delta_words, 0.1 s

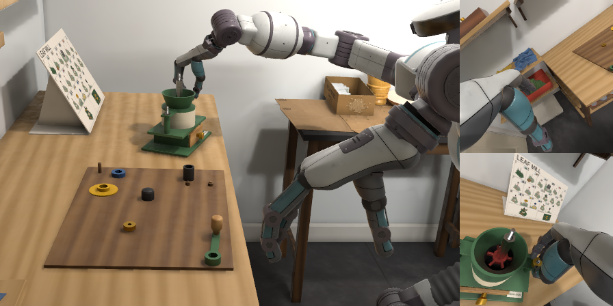R -106 522 1828, -1 100 0, -84 0 54, 15, tips 15 38 152, 34 71 154, 8 77 154. L 145 376 651, 0 100 0, 100 0 4, 119, tips 21 13 152, 30 -130 154, 6 -130 154. Base. Camera 665, 2 37 93, 100 -5 0

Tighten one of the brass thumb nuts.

R right 2 away 1 cw 8 close 15t512529490i497487495m499484493 L right 0 tipaway 0 B500500500
